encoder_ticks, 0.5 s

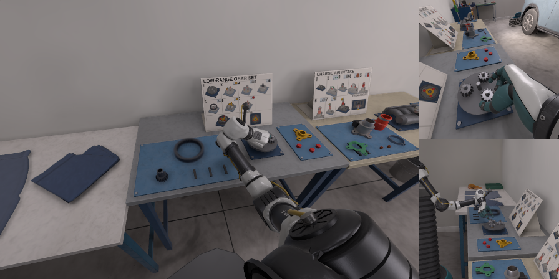R joints 21 26 76 -29 -99 141, 438 -581 81, 40 -51 -76, -79 -62 0, 35, tips 15 12 124, 15 81 126, 6 43 73, -10 40 62, -22 40 57. Torso joints 401. Base. Head -33 43. Camera 66 -50 640, 61 -39 -69, -54 -84 0
2288,2342,2918,1717,919,3655,35,15,12,124,15,81,126,6,43,73,-10,40,62,-22,40,57,401,0,0,2048,1673,2538

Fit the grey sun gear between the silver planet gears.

2294,2350,2937,1721,899,3639,35,15,12,124,15,81,126,6,44,74,-10,40,66,-21,39,59,401,0,0,2048,1674,2538
